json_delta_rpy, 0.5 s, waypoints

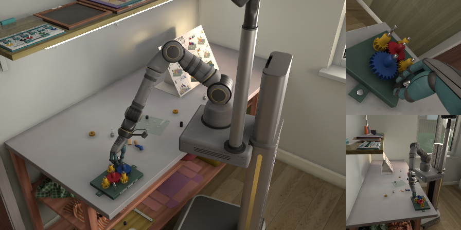R 403 307 37, 2 2 -100, 33 94 2, 9, tips 13 29 104, 20 51 105, 5 51 105. Base. Camera -271 1338 1110, 31 -76 -57, -92 -38 0

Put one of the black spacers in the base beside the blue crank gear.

{"arm": {"position": {"x": 0.2, "y": 0.0, "z": -1.6}, "rotation": {"roll": 0.0, "pitch": -0.1, "yaw": 0.0}, "grip": 0.00, "thumb": {"thumb_x": 0.5, "thumb_y": 1.5, "thumb_z": 0.0}, "index": {"index_x": 0.0, "index_y": -1.0, "index_z": 0.0}, "middle": {"middle_x": 0.3, "middle_y": -2.0, "middle_z": -0.7}}, "base": {"forward": 0.1, "left": 0.0, "turn_left": 0.0}}
